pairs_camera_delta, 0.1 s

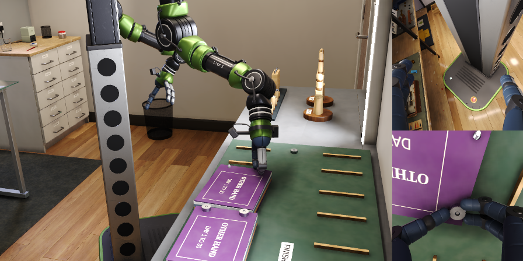R 176 112 1229, 4 93 37, 5 -38 93, 15, tips 0 -19 130, 12 12 131, -12 15 131. L -157 -113 1869, -19 91 -37, -71 13 69, 126, tips 0 75 145, 12 -74 147, -12 -74 147. Base. Camera 612, -4 -93 -37

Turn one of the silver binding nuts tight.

R: position x=-1 y=+0 z=+0 rotation rx=+0.8 ry=+18.1 rz=+7.2 grip=-15 thumb thumb_x=+0 thumb_y=+5 thumb_z=-2 index index_x=+0 index_y=-1 index_z=-1 middle middle_x=+0 middle_y=-4 middle_z=-1 | L: position x=+0 y=+0 z=+0 | base forward=+0 left=+0 turn_left=+0.0
